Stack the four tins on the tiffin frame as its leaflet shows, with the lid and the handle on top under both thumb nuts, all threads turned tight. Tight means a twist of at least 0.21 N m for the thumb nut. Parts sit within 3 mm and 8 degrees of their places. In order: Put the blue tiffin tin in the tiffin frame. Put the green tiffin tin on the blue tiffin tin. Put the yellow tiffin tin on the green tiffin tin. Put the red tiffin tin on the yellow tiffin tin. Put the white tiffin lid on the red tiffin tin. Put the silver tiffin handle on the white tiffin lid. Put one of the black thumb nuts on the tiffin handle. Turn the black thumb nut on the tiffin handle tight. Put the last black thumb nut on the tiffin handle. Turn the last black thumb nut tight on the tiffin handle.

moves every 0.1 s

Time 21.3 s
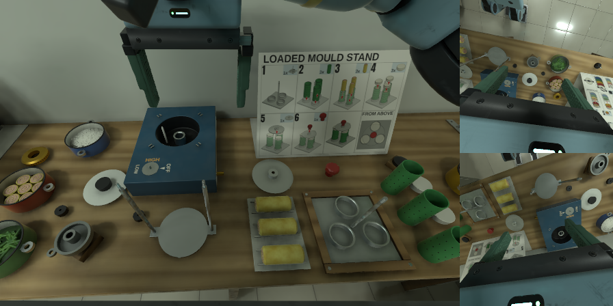C550 R487547312500600500400500500110e558520300 L413540269500600500400500500110e360511220 E500550

B505496504
B504496503
B503496503
B502497502
B502498502
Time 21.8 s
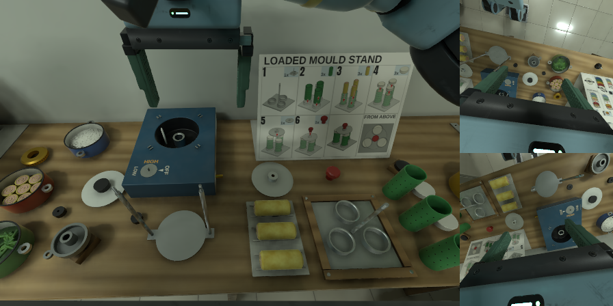C550 R487547312500600500400500500110e558520300 L413540269500600500400500500110e360511219 E500550

hold
hold
hold
hold
hold
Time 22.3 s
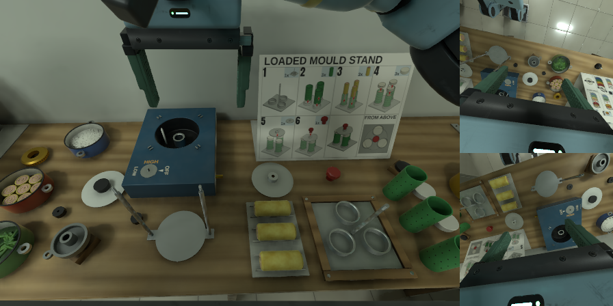C550 R487547312500600500400500500110e558520300 L413540269500600500400500500110e360511220 E500550

hold
hold
hold
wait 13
L497503507500493500500
L493508515500483500460
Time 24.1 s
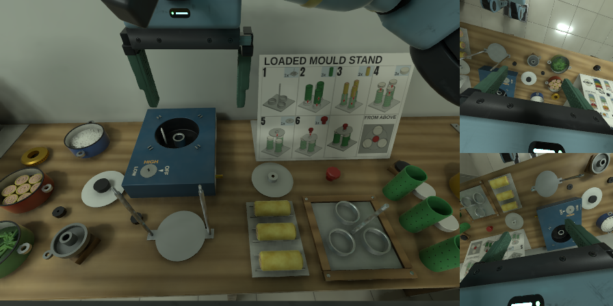C550 R487547312500600500400500500110e558520300 L413541271500600500400500493110e360510220 E500550

L488514526500471500460
L484518535500461500460
L481522542501453500460
L479524546501449501460
L479524547501448501460
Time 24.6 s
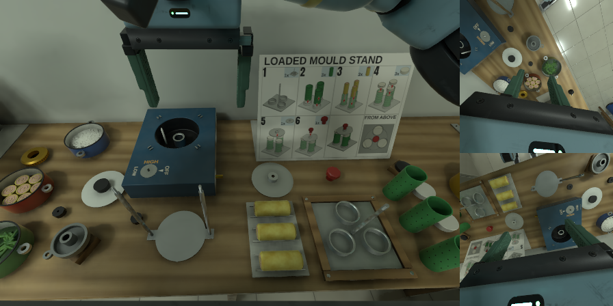C550 R487547312500600500400500500110e558520300 L404552292500600500436500423041e363505225 E500550

L479523546501448501474
L479523546501447501500
L478524547501447500500
L478524547502448500500
L479523547502448501500
